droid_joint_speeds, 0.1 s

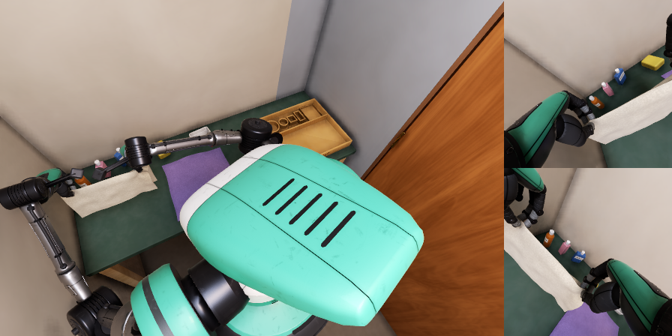R joints 80 3 -71 89 38 -98 71, 502 118 220, 0 0 -100, 100 2 0, 0, tips 17 42 122, 24 58 125, 6 56 124, -11 43 56, -22 42 51. L joints 38 33 -1 105 37 -97 4, 544 316 219, 0 -1 -100, -99 12 -1, 1, tips 16 -42 121, 24 -59 125, 6 -58 124, -10 -43 56, -22 -42 51. Torso joints 284. Base. Camera -45 127 940, 39 -36 -85, -62 -79 4

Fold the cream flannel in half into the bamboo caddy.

[0.01, -0.04, -0.01, -0.02, -0.01, -0.02, 0.02, 1.00, 0.000, 0.000, 0.000, 0.000, 0.000, 0.000, 0.000, 0.000, 0.000, 0.000, 0.000, 0.000, 0.000, 0.000, 0.000, -0.04, 0.02, 0.05, 0.02, 0.03, 0.00, -0.02, 1.00, 0.000, 0.000, 0.000, 0.000, 0.000, 0.000, 0.000, 0.000, 0.000, 0.000, 0.000, 0.000, 0.000, 0.000, 0.000, 0.000, -0.004, -0.053, -0.37]
